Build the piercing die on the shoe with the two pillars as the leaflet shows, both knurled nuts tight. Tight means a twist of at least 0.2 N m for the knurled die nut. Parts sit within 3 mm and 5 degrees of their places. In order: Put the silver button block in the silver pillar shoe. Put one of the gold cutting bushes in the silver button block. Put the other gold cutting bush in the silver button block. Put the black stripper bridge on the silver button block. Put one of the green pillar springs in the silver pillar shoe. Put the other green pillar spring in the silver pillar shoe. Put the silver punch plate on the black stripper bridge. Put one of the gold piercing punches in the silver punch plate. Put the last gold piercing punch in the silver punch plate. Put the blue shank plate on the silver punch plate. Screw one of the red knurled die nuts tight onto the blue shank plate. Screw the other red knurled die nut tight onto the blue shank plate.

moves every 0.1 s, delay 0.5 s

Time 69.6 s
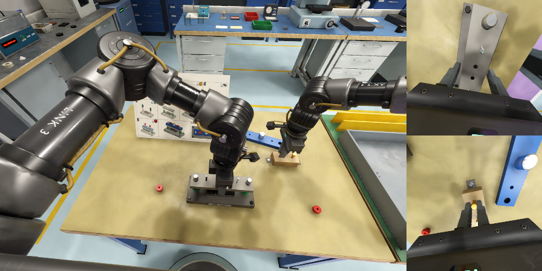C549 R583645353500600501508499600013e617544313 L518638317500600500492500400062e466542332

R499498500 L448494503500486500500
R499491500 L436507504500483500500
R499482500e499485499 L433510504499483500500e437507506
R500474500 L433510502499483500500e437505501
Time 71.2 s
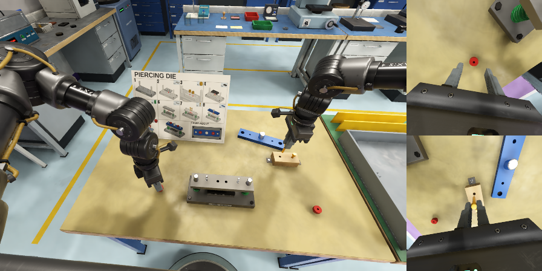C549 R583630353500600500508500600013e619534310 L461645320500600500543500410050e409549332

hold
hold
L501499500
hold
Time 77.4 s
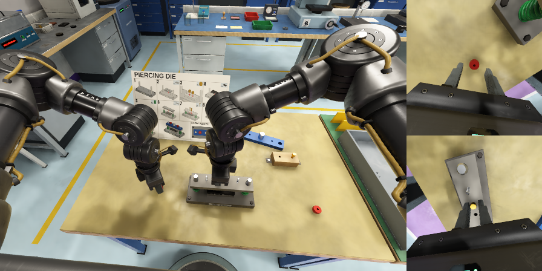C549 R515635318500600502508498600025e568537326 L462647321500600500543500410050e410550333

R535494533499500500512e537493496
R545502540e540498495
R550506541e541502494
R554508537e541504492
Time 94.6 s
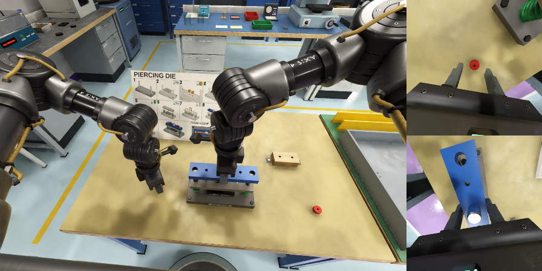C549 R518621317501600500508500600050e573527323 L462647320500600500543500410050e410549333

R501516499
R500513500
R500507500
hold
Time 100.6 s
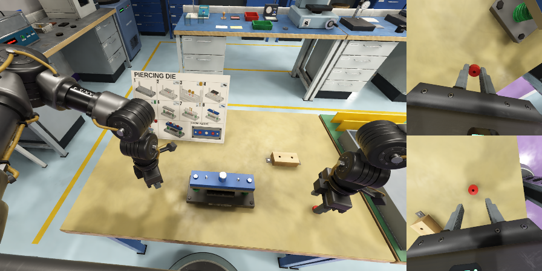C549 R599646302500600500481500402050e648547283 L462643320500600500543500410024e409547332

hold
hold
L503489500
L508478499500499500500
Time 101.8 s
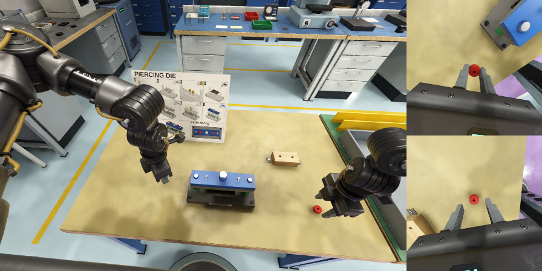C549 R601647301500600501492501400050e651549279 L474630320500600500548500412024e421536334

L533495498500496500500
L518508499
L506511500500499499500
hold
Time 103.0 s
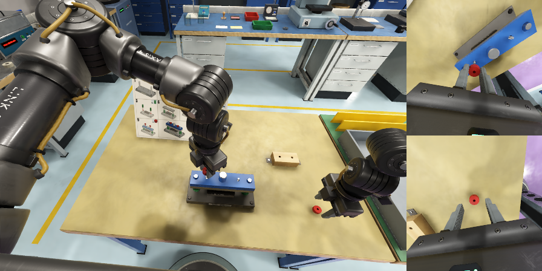C549 R601647301500600501492501400050e650549279 L505620319500600500558500419024e451528333

hold
hold
L499505500
L499510500501500500500
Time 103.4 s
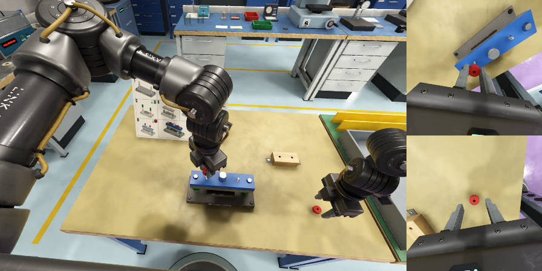C549 R601647301500600501492501400050e650550279 L505620319500600500558500419024e451528333

L500513500
L500512499
L500511499
L500510500
L500507500
hold
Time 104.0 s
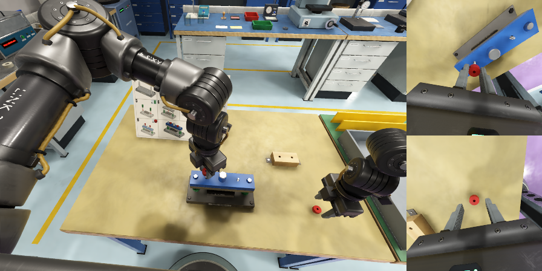C549 R601647301500600501492501400050e650549279 L505623319500600500558500419024e451531334

hold
L499502500500525500500e501496499
L499502500500549500500
L499502500500564500500
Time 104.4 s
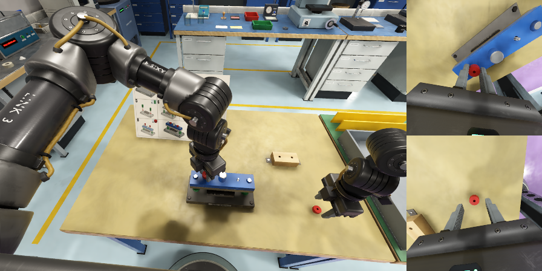C549 R601647301500600501492501400050e650549279 L505627319500600500558500419025e452534334

L499502500500566500500e504491497
L499502500500567501500
L499502500500566501500
L499502500500566500500
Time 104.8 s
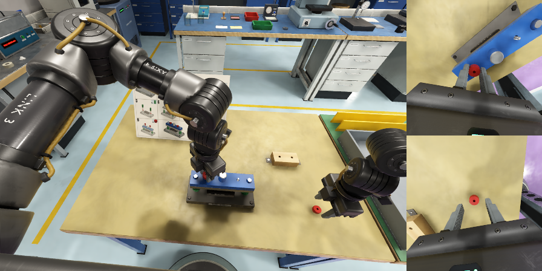C549 R601647301500600501492501400050e650550279 L505627319500600500541500409024e452532334

L499501500500567500500e503491497
L499501500500566500500
L499501500500567500500
L499501500500567500500e505491496
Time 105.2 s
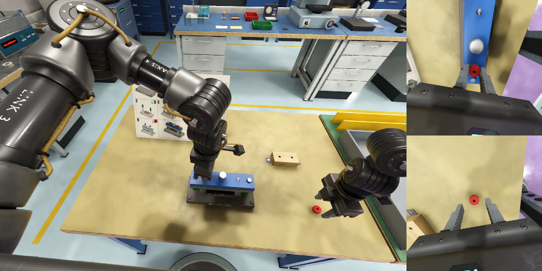C549 R601647301500600501492501400050e650550279 L505627319500600500457500410024e453529333

L499501500500567500500
L499501500500566500500
L499501500500566500500e505492496
L499501500500566500500
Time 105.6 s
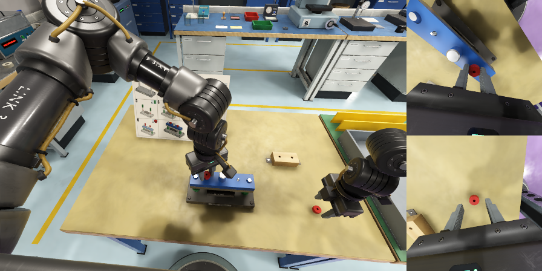C549 R601647301500600501492501400050e650550279 L505627319500600500403500477024e454526332

L499501500500567500500
L499501500500566500500e506490495
L499501500500566500500
L499501500500566500500
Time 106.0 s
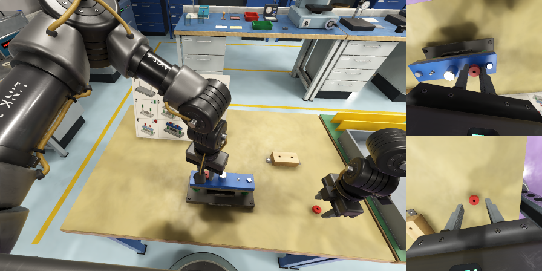C549 R601647301500600501492501400050e650550279 L505627319500600500421500561024e456522331

L499501500500566500500
L499501500500566500500e508491494
L499501500500566500500
L499501500500566500500
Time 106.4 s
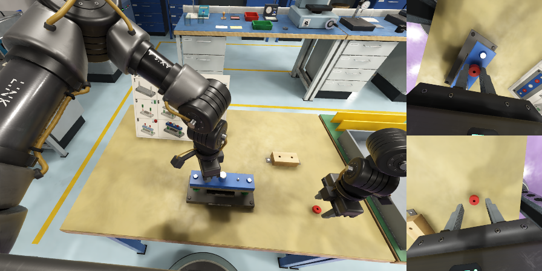C549 R601647301500600501492501400050e650549279 L505627319500600500499500600024e458518329

L499501500500562500500
L499501500500541500500
L499501500500518500500
hold
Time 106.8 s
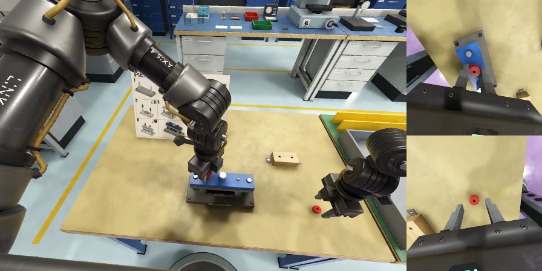C549 R601647301500600501492501400050e650550279 L505627319500600500577500564024e461515327

hold
L499501500500500500510
hold
hold
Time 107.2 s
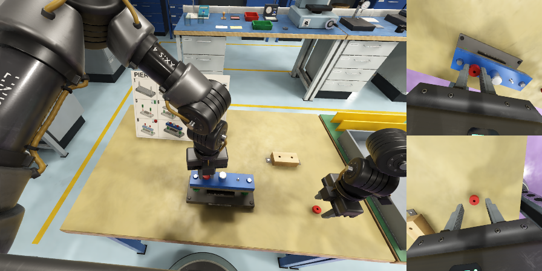C549 R601647301500600501492501400050e650550279 L505627319500600500600500501024e462513326

hold
R500500500 L500500500500495500500e502498498
L500499500500475500500
L500498500500453500500
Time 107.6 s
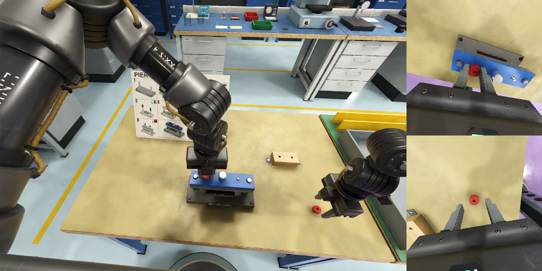C549 R601647301500600501492501400050e650550279 L505627319500600500600500499033e462513326

L500498500500439500500
L500499500500436500500e495507505
L500500500500436500500
L500500500500436500500
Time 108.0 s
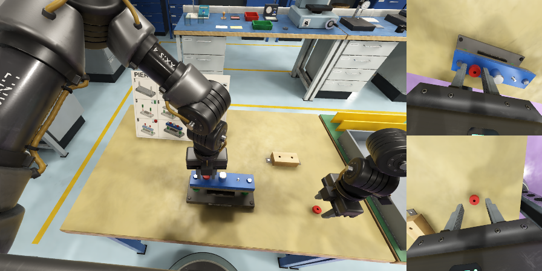C549 R601647301500600501492501400050e650549279 L505627319500600500600500504034e462513325

L500500499500436500500
L500500500501435500500e497507503
L499500500501436500500
L500500500500436500500
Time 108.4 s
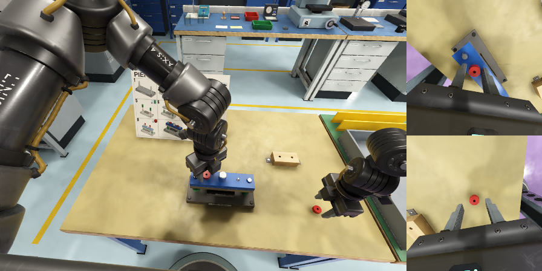C549 R601647301500600501492501400050e650549279 L505627319500600500566500575034e460516327

L500500500500436500500
L500500500500436500500e497507503
L500500500500435500500
L500500500500435500500
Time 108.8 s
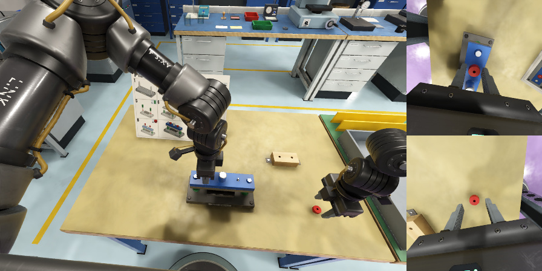C549 R601647301500600501492501400050e650550279 L505627319500600500485500599034e458519329

L500500499500435500500
L499500500500435500500e497508503
L499500500500435500500
L500500500500435500500
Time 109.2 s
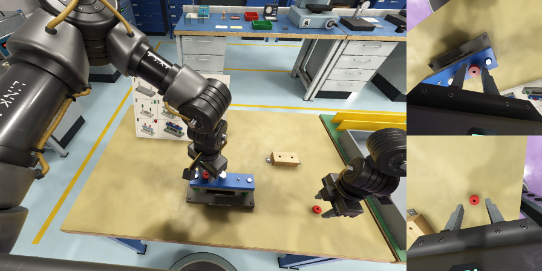C549 R601647301500600501492501400050e650549279 L505627319500600500415500553034e456523331

L500500500500435500500e499507502
L500500500500435500500
L500500500500435500500
L500500499500436500500
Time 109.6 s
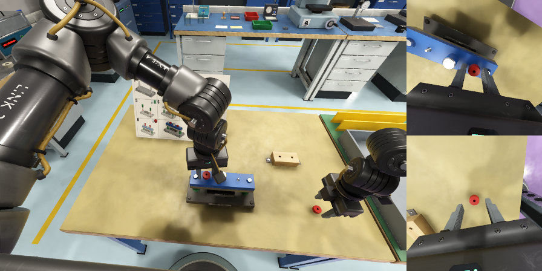C549 R601647301500600501492501400050e650549279 L505627319500600500405500469034e454526332

L499500500500436500500e499506501
L500500499500439500465
L500500500500460500500
hold
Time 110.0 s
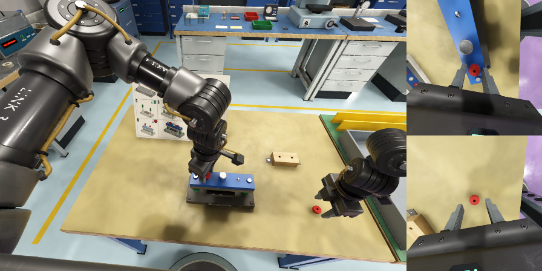C549 R601648301500600501492501400050e650550279 L505627319500600500464500407034e453530333

hold
L500500500500504500500
L500500500500525500500
L500500500500548500500
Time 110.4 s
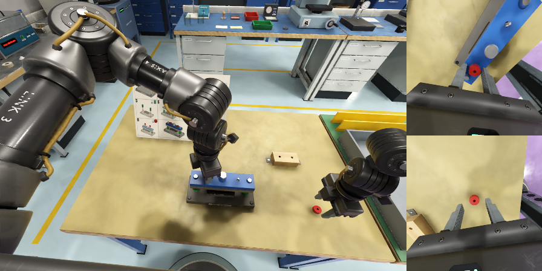C549 R601647301500600501492501400050e650549279 L505627319500600500545500411032e452532334

L500500500500562500500e502492498
L500500500500565500500
L500500500500565500500
L500500500500565501500e504490497
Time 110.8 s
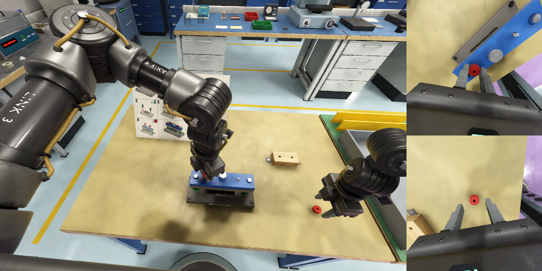C549 R601647301500600501492501400050e650549279 L505627319500600500547500412024e452532334

L500500500500565501500
L500500500500566500500
L500500500500566500500e505490496
L499500499500566500500
